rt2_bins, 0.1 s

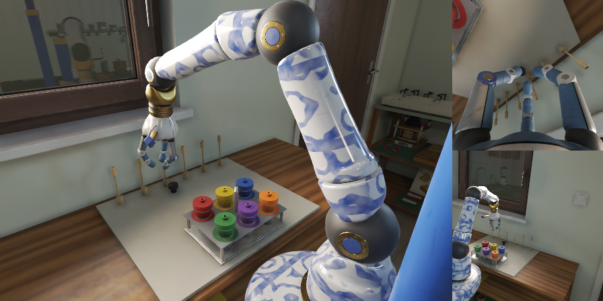R 573 106 171, 18 3 -98, 95 26 18, 23, tips 0 -20 146, 17 9 146, -17 10 146. Base. Camera -76 410 522, 69 -59 -42, -65 -76 0

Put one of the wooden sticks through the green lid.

0 142 130 129 130 124 115 211 128 128 128 128 128 128 128 128 128 128 128 128
